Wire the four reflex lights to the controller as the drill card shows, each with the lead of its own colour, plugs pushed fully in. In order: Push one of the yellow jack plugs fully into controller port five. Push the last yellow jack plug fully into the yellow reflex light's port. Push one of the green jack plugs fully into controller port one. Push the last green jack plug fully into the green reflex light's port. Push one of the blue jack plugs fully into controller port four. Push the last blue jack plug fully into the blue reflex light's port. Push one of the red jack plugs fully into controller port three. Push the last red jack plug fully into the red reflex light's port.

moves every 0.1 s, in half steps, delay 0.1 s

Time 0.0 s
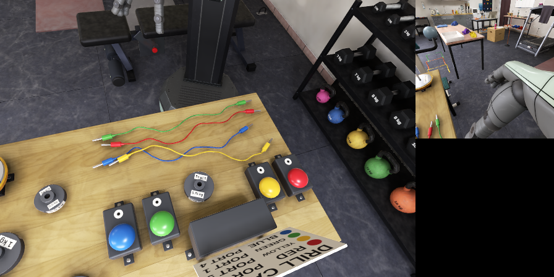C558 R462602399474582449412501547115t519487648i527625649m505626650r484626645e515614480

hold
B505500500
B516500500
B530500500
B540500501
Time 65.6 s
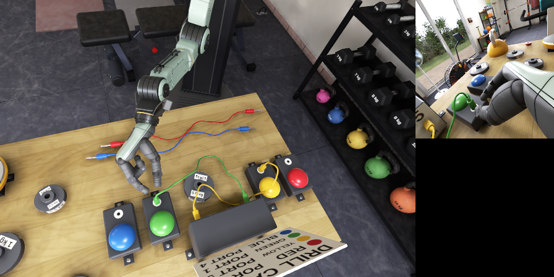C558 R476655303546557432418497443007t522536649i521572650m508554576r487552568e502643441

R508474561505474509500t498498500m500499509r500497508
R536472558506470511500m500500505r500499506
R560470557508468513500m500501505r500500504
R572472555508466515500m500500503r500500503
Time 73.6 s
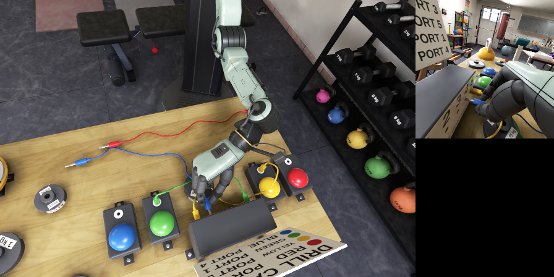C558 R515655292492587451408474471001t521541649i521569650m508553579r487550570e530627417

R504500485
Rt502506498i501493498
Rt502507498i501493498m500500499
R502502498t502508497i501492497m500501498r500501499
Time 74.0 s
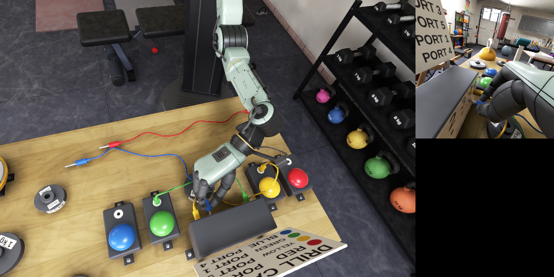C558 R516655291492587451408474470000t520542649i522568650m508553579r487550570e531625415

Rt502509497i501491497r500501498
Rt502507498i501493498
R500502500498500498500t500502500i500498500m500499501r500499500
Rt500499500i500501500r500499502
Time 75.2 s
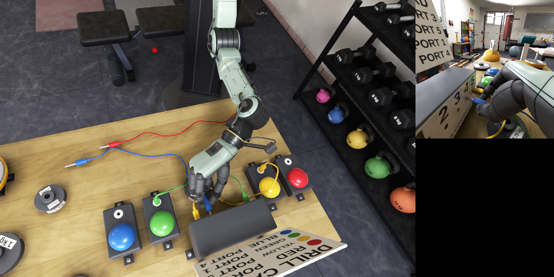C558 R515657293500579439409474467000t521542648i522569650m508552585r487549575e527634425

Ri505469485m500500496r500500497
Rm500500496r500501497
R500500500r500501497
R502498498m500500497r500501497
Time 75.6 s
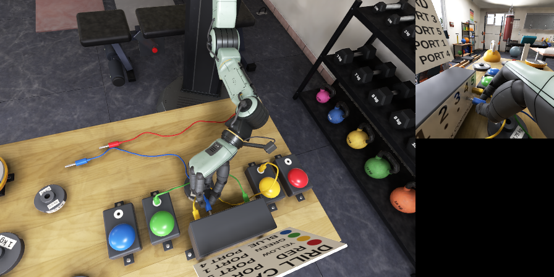C558 R515657293500579439409474467000t521543648i522569650m508552579r487549571e527634425

R507498491
R510496485m500501498r500501498
R513496478
R513502474m500501498r500502498
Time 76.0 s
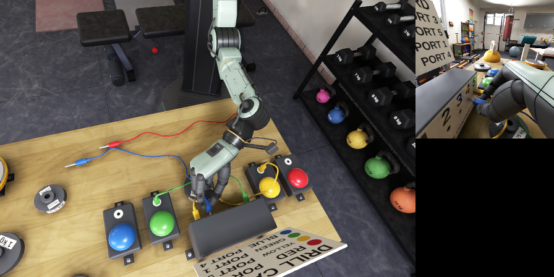C558 R516657291499579439409474468000t519543648i522569650m508553577r487551568e528632423

R513500476
R514502472
hold
R507502491
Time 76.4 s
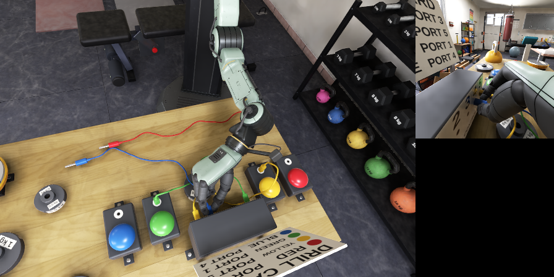C558 R517656288499579439409474468000t518543648i522569650m508554575r487552567e529630420

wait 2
R505504493
R504504497t503522491i504476490
R504502499t501508498i501492498
R504502499t499500500i501500500
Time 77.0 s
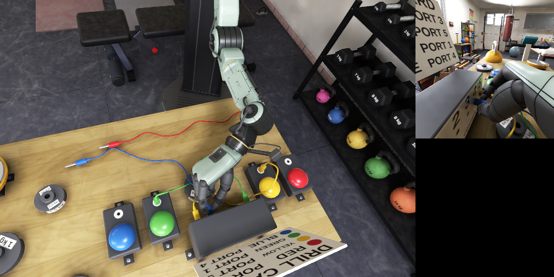C558 R517656288499579439409474468000t518543648i521569650m508554575r487552567e529630420

R502502500t499499500i501500500
R502498502t500499500i500500499
R503480508503494504500t500499500
R504462514507486509500t500499500
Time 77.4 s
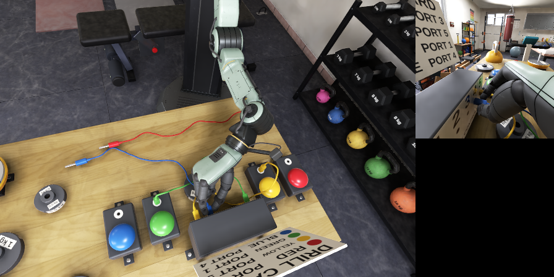C558 R518656288500579439410474466003t518542648i521573651m508554575r487552567e529631421

R494448519510482513500t500495500i499503500m500500501r500500501
R483446522510478517500t501493500i499506500m500500502r500498505
R463456523513474519500m500499508r500496508
R442466522513472520500m500499506r500497508
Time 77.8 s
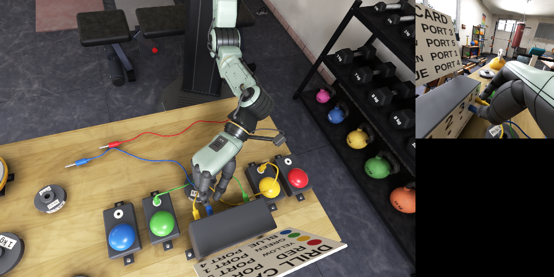C558 R516646292499583444417468454007t518538648i521574650m509554576r487552568e527633424

R428472520513472520500m499499509r500499507
R424476518513472520500r500500505
R422480520515470520500m500500506
R422480520515470520500
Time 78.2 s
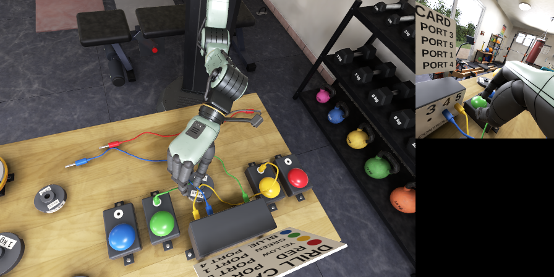C558 R502640297497588452435462434011t519535648i520578650m508552586r487549578e518636426

R422482520513472520500
R422486520513472520500
R422494518513472520500
R422498518513472520500
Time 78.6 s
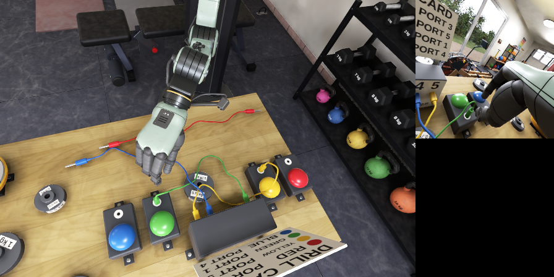C558 R482636303492592462461462416011t519535648i520578650m508552589r487549579e505635427

R424504520513472520500
R424508520513472520500
R424514520515472520500
R422520520515472520500
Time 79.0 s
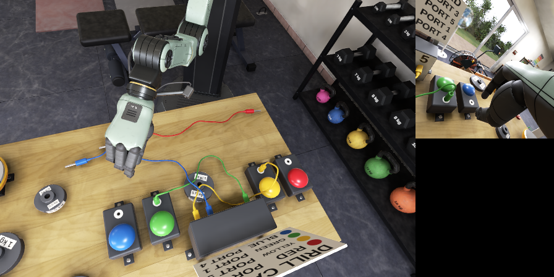C558 R466637307486594468483466408011t519535648i520578650m508552589r487549579e498634427

R422526520513472520500
R422528520513472522500
R424534522513472520500
R426540522513472520500
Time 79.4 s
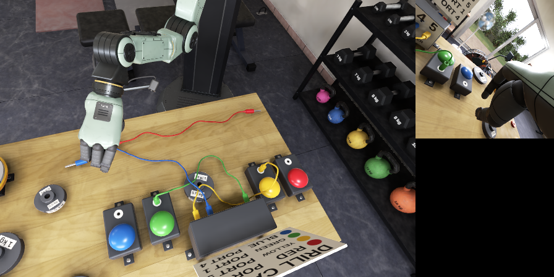C558 R446643312475593474512477404011t519535648i520578650m508552589r487549579e486630427

R424540520513472520500
R424540520515472520500
R428538520513474520500
R436536519511476519500
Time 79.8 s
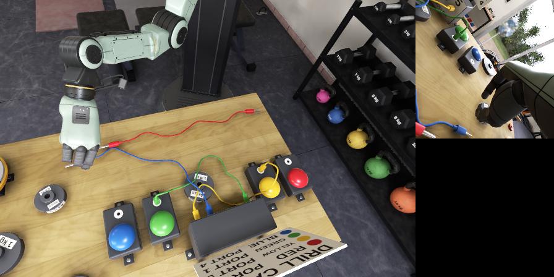C558 R431651317467592477533489406011t519535648i520578650m508552589r487549579e479626426

R450528517510480515500
R465518511507486509500
R482508504
R496502503500500502500
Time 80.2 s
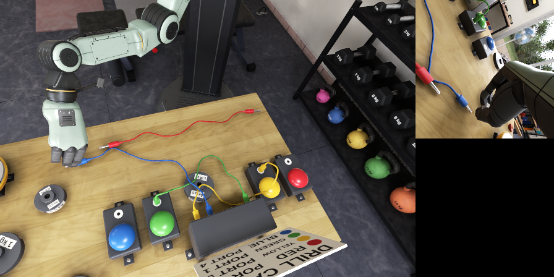C558 R419658320461589478549500413011t519534648i520578650m508552589r487549579e472621425

hold
hold
R513516504500506500500
R524532511500512500500
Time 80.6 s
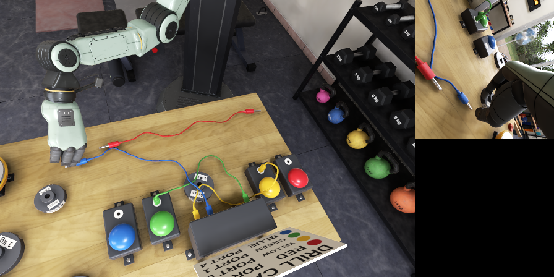C558 R419658320460589478548500412011t519534648i520578650m508552589r487549579e473623426

R521536509500510500500
R513532504t501501500i500498500
R504530501500502500500t501504500i501495500
R502530502
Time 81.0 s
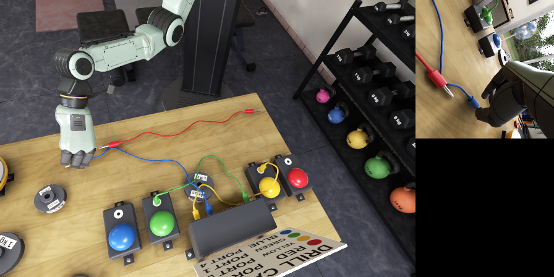C558 R423666322459589481542500409010t519535648i521577650m508552589r487549579e477627429

R500518500t500504500i500495500
Rt500503500i500495500
Rt500503500i501495500
Rt500503501i501494500
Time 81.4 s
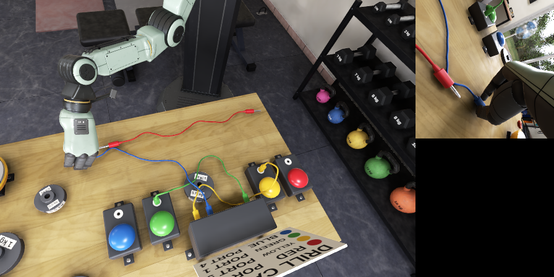C558 R423669322459589481542500409004t520539648i521572651m508552589r487549579e477628429

Rt500503500i501493499
Rt500502499i501495498
Rt500506498i501492497m500500498r500500498
Rt501511496i502488495m500500496r500500496
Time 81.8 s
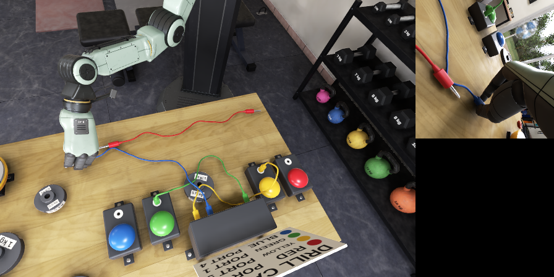C558 R423669322459589480542500409002t520540649i521569651m508552589r487549579e477628429

hold
R500500502t501511497i502488496m500500496r500500496
R498480502499504496500m500500496r500500497
R498456500497508490500t501509498i502490498m500500496r500500497
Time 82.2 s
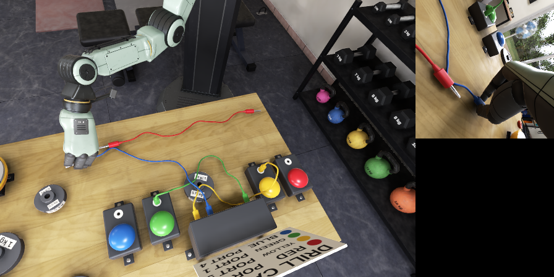C558 R423669322459589481542500409000t520541648i522568650m508552585r487549575e478628429

R498442500494510487500t501506499i501494499m500500496r500501497
R500442498494512485500t501505499i501495499m500500496r500501497
R503450496494512485500m500501498r500501498
R507460491494514483500r500501499
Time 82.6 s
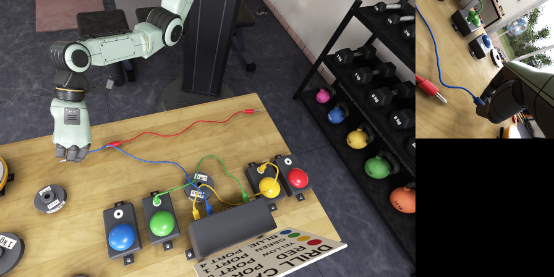C558 R423658322466592480535493406001t520540649i522568651m508553580r487549571e476626428

R510470487491518477500
R516480482488520473500
R517488480488520473500
R519492477486522474500
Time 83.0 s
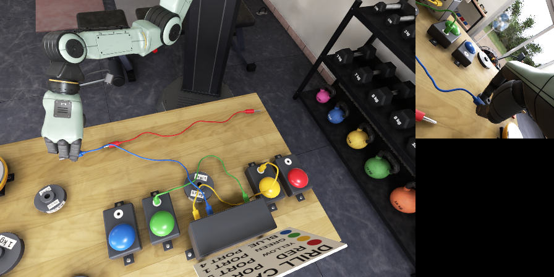C558 R426651318481595477517480404001t520540649i522569651m508553579r487550570e475625427

R519494479486522472500
R521496479488522471500t501506498m500500501r500500501
R519494479488522471500i500495498
R519496479486522474500
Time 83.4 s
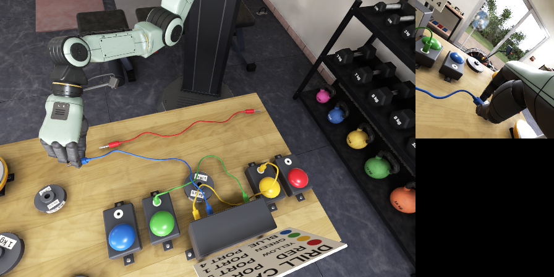C558 R431649314496595471498471404001t520540649i522569651m508553579r487550570e476626428

R519496479486522474500
R521496479488522471500
R521494479488522471500m500500499r500500499
R521494479488522473500
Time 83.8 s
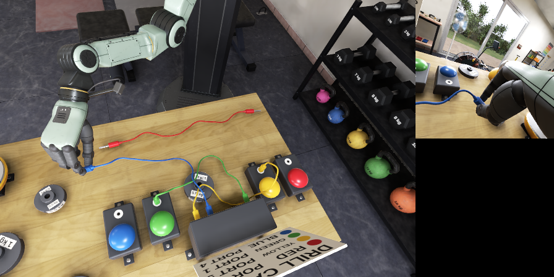C558 R437648308512591460472465411001t520541648i522569650m508553580r487550571e480629429

R519496479486522474500
R520496481486524472500
R522496481488524471500
R521496479488522473500
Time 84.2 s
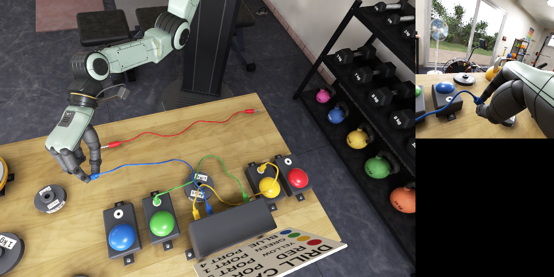C558 R442646303523582448449465422001t520541648i522569650m508553579r487550570e484631430

R521498479488522473500t501507498i501493498
R523498479486522472500t501506498i501495498m500500499r500501499
R521496479486522472500
R524498481488522473500r500500501
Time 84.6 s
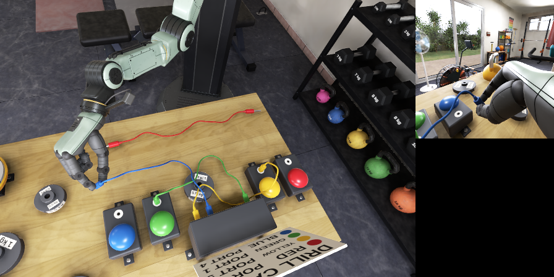C558 R447645298530571436429472435001t520541648i522569650m508554579r487551569e488633430

R524498481488522473500t501505499m500500501
R523498479488522471500t501506499
R523496479488522471500t501505499
R524498481488522473500t501506499
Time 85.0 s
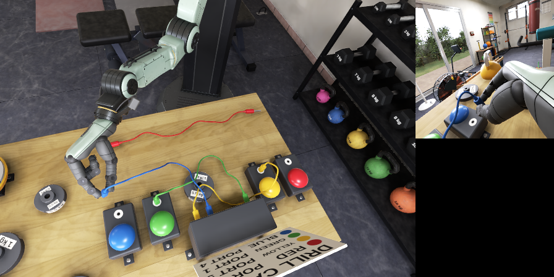C558 R452644293533558425415484450001t520541648i522569650m509554579r487551571e492634430

R518508482489520477500t501505499i500495499
R516516482491516481500
R510524483494512485500
R506526485494508489500
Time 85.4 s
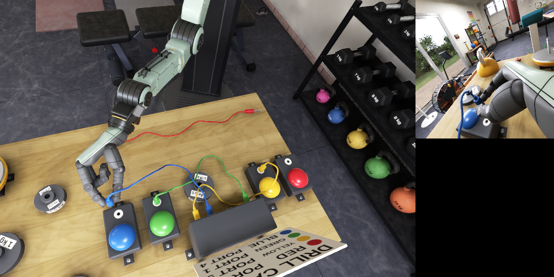C558 R456645289531548418408494462001t520541649i521569650m509554579r487551571e495635429

R503516494497506494500
hold
hold
R500500500
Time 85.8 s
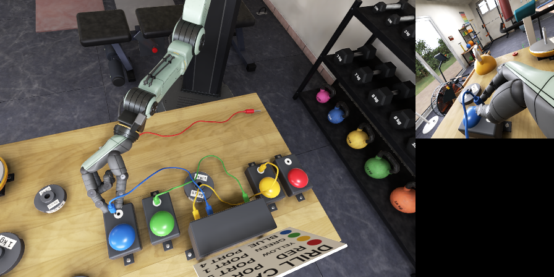C558 R456649286529544415406498467001t520541649i521569650m509554579r487551571e496634428

R500502498
R502510498503498496500
R504518499507498491500
R502520500
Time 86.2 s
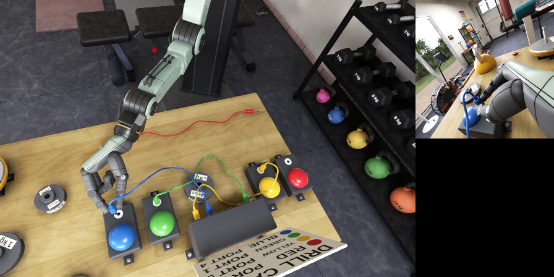C558 R457651286531545416406501466001t520541649i521569650m509554579r487551571e496634427

R502520500
R502518500
R500518500
R500518502
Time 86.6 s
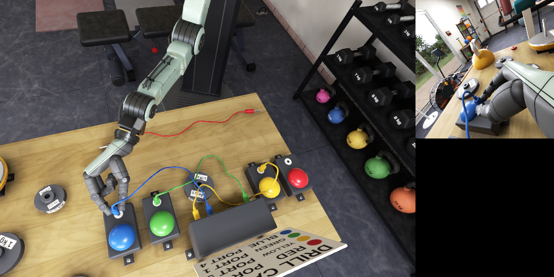C558 R457655286532545417406503466001t520541649i521569650m509554579r487551571e496634427

R500518502
Rt501506498
hold
Rt501507498i501494498
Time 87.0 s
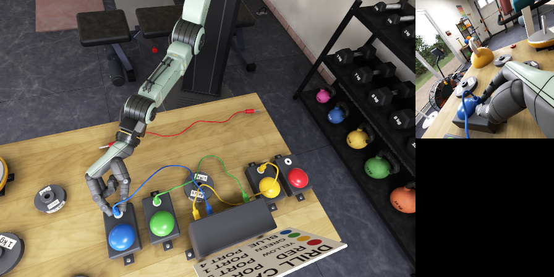C558 R457657286532545417406503466001t521541649i521569650m509554579r487551571e496634427

Rt500508498i501493498m500500499r500500499
Rt500506498i501494498
Rt500502500i500498500
Rt500499500i500501500m500500501r500500501
R500500498502500502500m500500501r500500501
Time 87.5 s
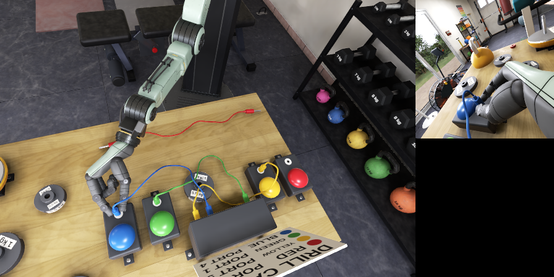C558 R457657286532545417406503466002t521540649i521570651m509554579r487551570e496634427

Rt500499500i500501500
R502496498502500502500t500499500i500501500
R501492496504500503500t500497500i499504500
R503488494505500505500t500496500i499505500
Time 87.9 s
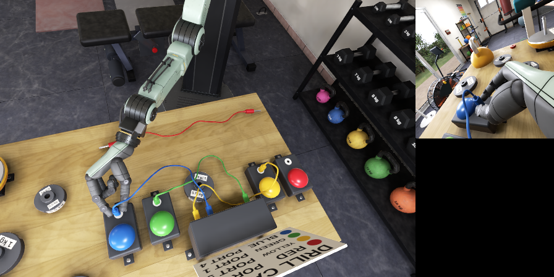C558 R457657286531548418406502466004t521539649i521571651m509554579r487551571e496633427

R505488493507500505500t499502500i500497500m499499510r500498509
R503492496507500505500t499505500i501494500
R502494498504500503500i501493499
Rt499505500i500498499
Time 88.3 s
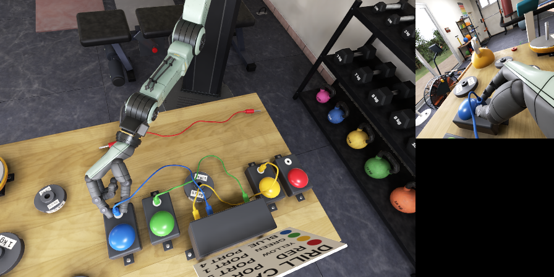C558 R458655285529553420406500466002t520540649i521570651m508552589r487549579e496632425

Rt501510497i502487496m500500499r500500499
Rt502522492i504476491m500500496r500500496
Rt504530487i506467485
R500502500m500500496r500500496
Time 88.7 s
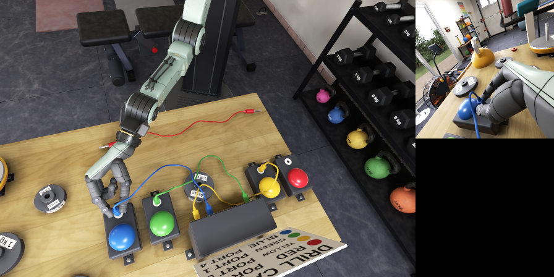C558 R458655285529553420406500466000t519542648i522568650m508553587r487549577e496632425

R500504500t504530487i506468485m500500496r500500497
R500512500t504530488r500500497
R498520500m500500496r500501497
R500528500
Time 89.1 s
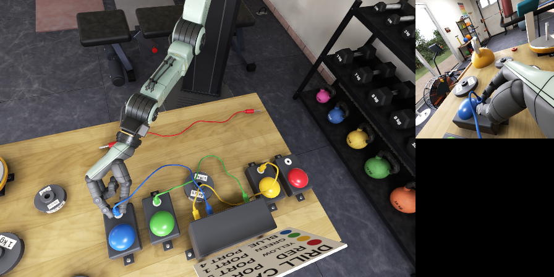C558 R458656285529552420406500466000t520542648i522568650m508553582r487549572e496632425

R500532500m500500496r500501497
R500532500
R502534500m501500497r500501497
R502534498m500501497
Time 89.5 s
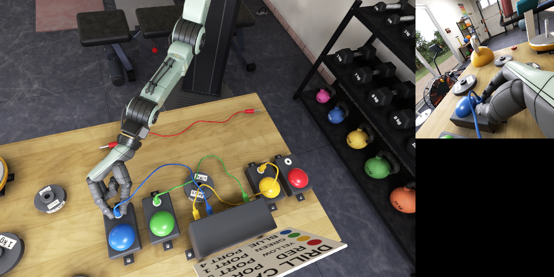C558 R458659285529551419406499466000t521542648i523568650m508553578r487550569e496632425

hold
Rm500501499r500501499
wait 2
R502524498
R502514498t501523492i503475490
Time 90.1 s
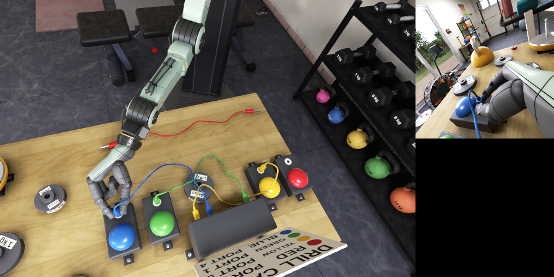C558 R458659285529551419406499466000t521542648i523568650m508554576r487552568e496632425

R502508498t500508498i501491497
R502502498t500499500i499500500
R504498497
R500500502502498502500i499501500
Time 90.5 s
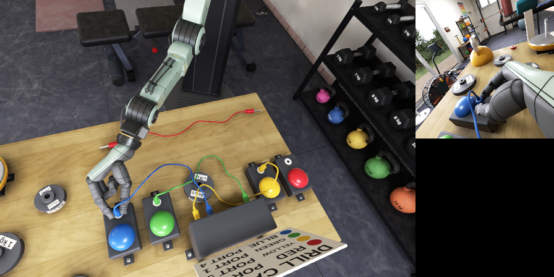C558 R458659285529553420406500466002t522540649i524569651m508554576r487552567e496632425

R493496521503494504500t500500499i499500499
R483488543503490504500t500497500i499502499
R480480559503484506500t500494500i499506499m500499504r500499503
R481476569503482508500t499498501i499504500m500500505r500499506
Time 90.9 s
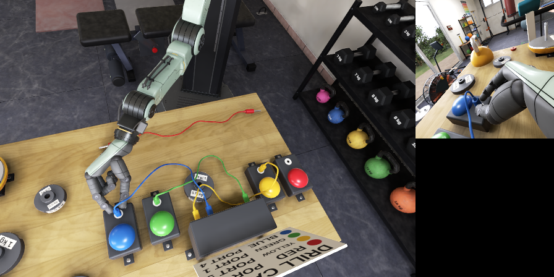C558 R456658290531555422407499462003t521540648i523570650m508554576r487552567e496635429

R497478571505478507500t499497500i499505500m500499509r500499506
R517478568505476507500i499503500m500500506r500499507
R541476567505474509500t499498500m500501505r500499506
R561476565507472509500i499501500m500500503r500498505
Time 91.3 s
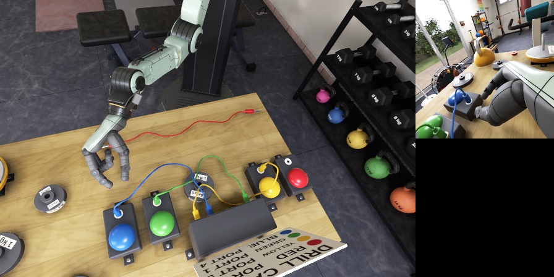C558 R457652308540560431416495446011t520535648i521577650m508553585r487550576e495643442

R573478563507472509500t499500500m500500503
R577478562507472509500
R579480562507472509500m499500502
R579482560507470509500
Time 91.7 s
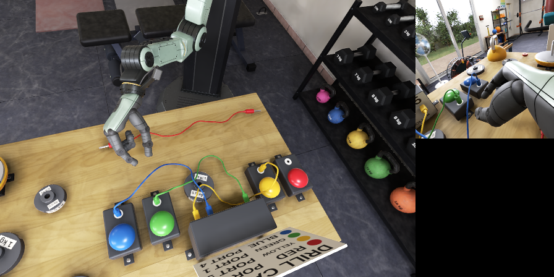C558 R471648321547566441427492432012t519534649i521578650m508553587r487548579e499646449

R579486560507470509500m500499502
R579488560507470509500
R579494560507472509500
R579500560507472509500
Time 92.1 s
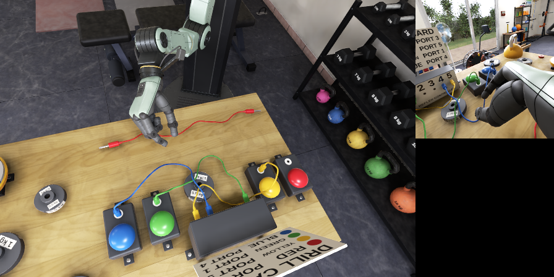C558 R491644337553574457446490417011t519535649i521578650m508552590r487548579e505650458

R579504560507470509500
R579508560509470509500
R578514558509472509500
R579518560507472509500
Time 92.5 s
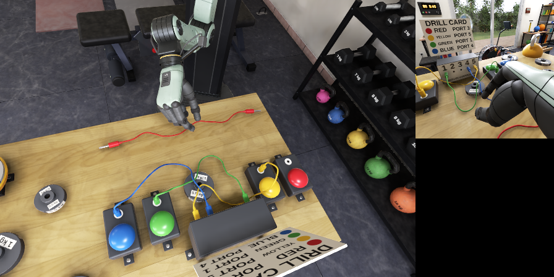C558 R508646351554580473465492407011t519535649i521578650m508552590r487548579e509652465

R579522560507472509500
R579526560507472509500
R579528560507472509500
R578528558509472509500
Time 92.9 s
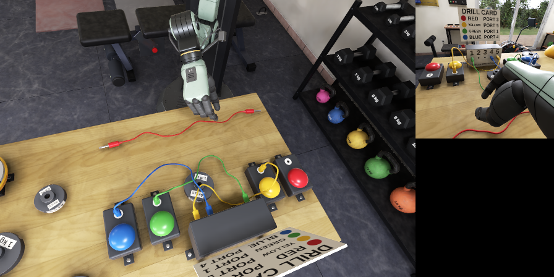C558 R525651365551585487486494401011t519535649i521578650m508552590r487548579e514654474

R576526556509474509500
R569524551507476507500
R554520541505482505500
R536514528503488504500
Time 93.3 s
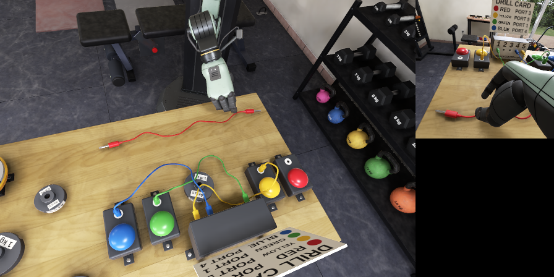C558 R541657378546589501504499400011t519535649i521578650m508552590r487548579e516655480

R518508514502492502500
hold
hold
R518510500502498498500
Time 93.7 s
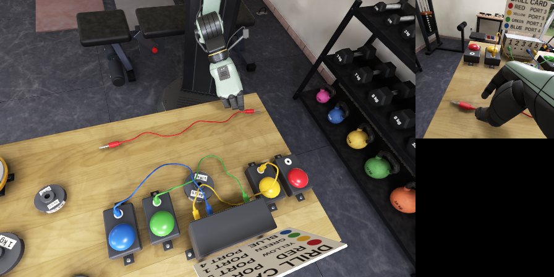C558 R544658381545589504509500400011t519535649i521578650m508552590r487548579e517655481

R537518503502496498500
R543524504500494498500
R541526503500494498500
R526526501500496500500
